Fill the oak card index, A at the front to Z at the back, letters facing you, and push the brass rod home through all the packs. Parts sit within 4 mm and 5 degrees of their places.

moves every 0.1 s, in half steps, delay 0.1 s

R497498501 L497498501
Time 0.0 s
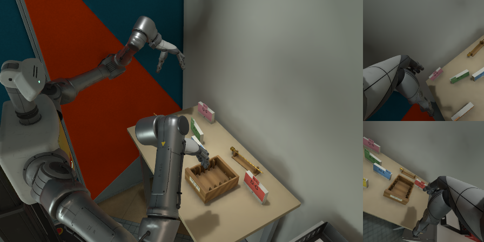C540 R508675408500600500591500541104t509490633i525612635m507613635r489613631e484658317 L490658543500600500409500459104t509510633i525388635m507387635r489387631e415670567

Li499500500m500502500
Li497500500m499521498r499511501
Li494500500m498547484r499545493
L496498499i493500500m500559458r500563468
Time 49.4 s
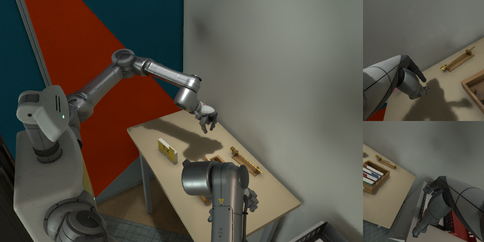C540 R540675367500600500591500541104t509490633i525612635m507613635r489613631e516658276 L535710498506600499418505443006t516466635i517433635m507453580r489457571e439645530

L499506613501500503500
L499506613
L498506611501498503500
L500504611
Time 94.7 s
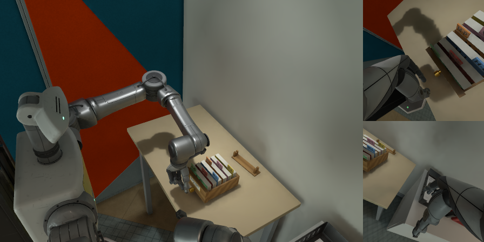C540 R536699346500600500591500541104t509490633i525612635m507613635r489613631e484650253 L508731425525588460547453426008t516468633i518435634m507453579r489456570e474656500

L523520518t500501501i500496501m500500501r500500501
L520502514t499504501i499493501m500500501r500500501
L513498510r500500502
L507498505500502500500
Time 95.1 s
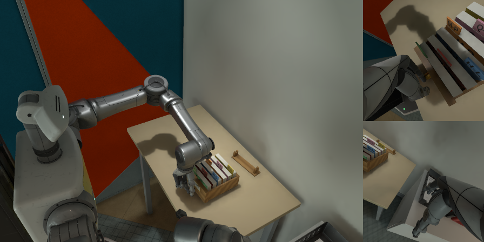C540 R536698346500600500591500541104t509490633i525612635m507613635r489613631e484649253 L514737428525588459547452426010t516468634i517431635m507453580r489457571e475660499

hold
Li500499500
hold
L499496504t500502500i500497501
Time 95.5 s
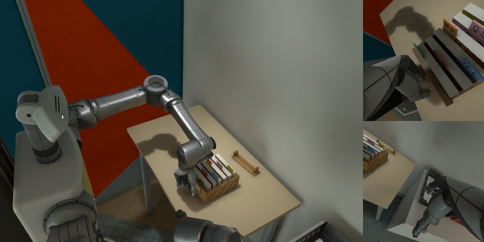C540 R536698346500600500591500541104t509490633i525612635m507613635r489613631e484649253 L515737428525588459546452425015t515471634i516428635m507453580r489456571e475660499

L490480498t499505500i500493501
L479462494t499508500i501488500
L461438506t498510500i500486500
L449422525t498511500
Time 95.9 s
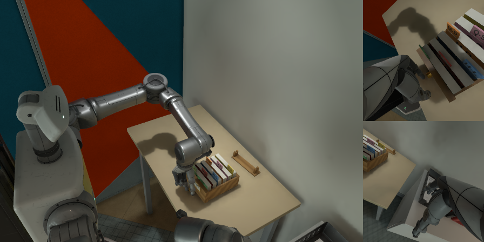C540 R536699346500600500591500541104t509490633i525612635m507613635r489613631e484649253 L512732427525588459546452425025t514477634i517419636m506453580r489456571e475658500

L447412544
L447412553
L449412555
L450416551
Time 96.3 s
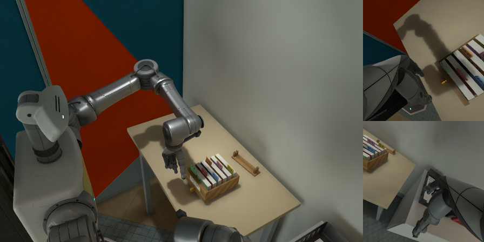C540 R536698346500600500591500541104t509490633i525612635m507613635r489613631e484649253 L502714437526588459546452425038t513486634i516411636m506453580r489456571e466647509

L458430542
L469450531
L481474516
L493490508
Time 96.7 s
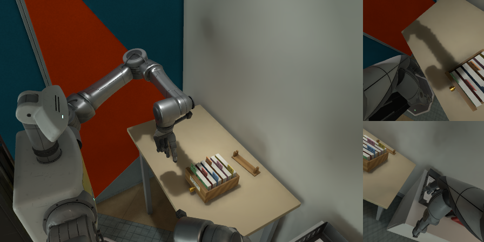C540 R536698346500600500591500541104t509490633i525612635m507613635r489613631e484649253 L494701444525588459546452425038t512486634i516411636m506453580r489456571e455639517

hold
L497498501
hold
hold
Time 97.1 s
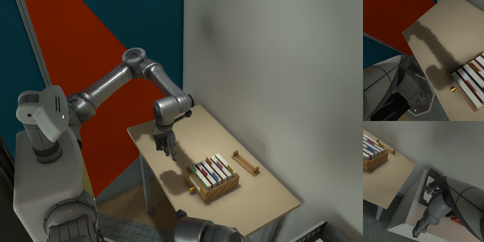C540 R536699346500600500591500541104t509490633i525612635m507613635r489613631e484649253 L494700445525588459546452425038t512486634i516411636m506453580r489456571e454638518

hold
hold
hold
hold
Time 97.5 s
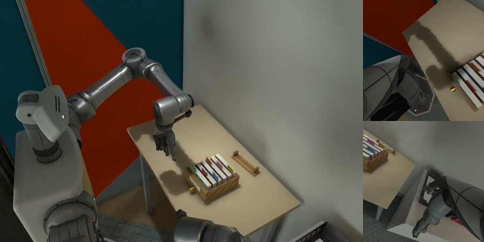C540 R536699346500600500591500541104t509490633i525612635m507613635r489613631e484649253 L494700445525588459546452425038t512486634i516411636m506453580r489456571e454638518

hold
hold
hold
hold
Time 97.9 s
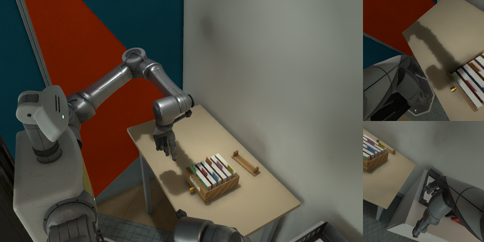C540 R536699346500600500591500541104t509490633i525612635m507613635r489613631e484649253 L494700445525588459546452425038t512486634i516411636m506453580r489456571e454638518

done
